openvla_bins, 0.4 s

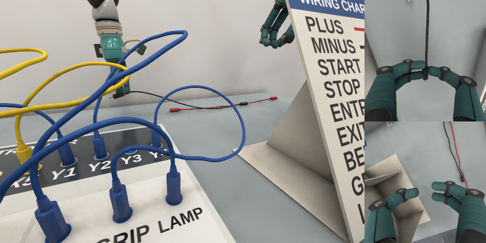R 220 -178 371, -19 90 38, 1 -39 92, 22, tips 0 -20 130, 12 19 130, -12 19 131. L -169 -75 441, 5 92 40, 24 37 -90, 5, tips 0 13 130, 12 -8 130, -12 -11 131. Base. Head 0 23. Camera 983, 0 -92 -39

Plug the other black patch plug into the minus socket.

140 149 140 128 132 123 46 128 128 128 128 128 128 128 128 128 132 95 101 138 174 79 0 128 128 128 128 128 128 128 128 128 128 128 128 128 128
